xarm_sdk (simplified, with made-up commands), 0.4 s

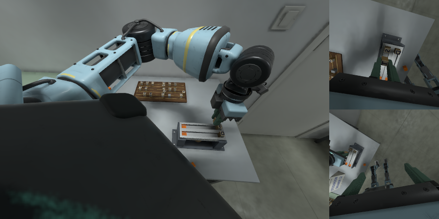R 402 -158 393, 0 0 -100, 0 -100 0, 110. L 464 105 137, 0 0 -100, -70 -72 0, 17. Base. Head 50 51. Camera 174 57 474, 41 48 -78, 76 -65 0
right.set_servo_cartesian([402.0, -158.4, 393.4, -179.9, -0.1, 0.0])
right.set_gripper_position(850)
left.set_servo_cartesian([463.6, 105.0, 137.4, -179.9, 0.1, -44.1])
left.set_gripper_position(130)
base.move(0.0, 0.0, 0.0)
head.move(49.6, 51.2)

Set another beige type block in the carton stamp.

right.set_servo_cartesian([402.1, -157.8, 393.9, -179.9, -0.1, 0.0])
left.set_servo_cartesian([461.0, 99.6, 116.0, -180.1, 0.0, -44.1])
left.set_gripper_position(0)
base.move(-0.1, 0.1, 0.0)
head.move(49.5, 51.1)
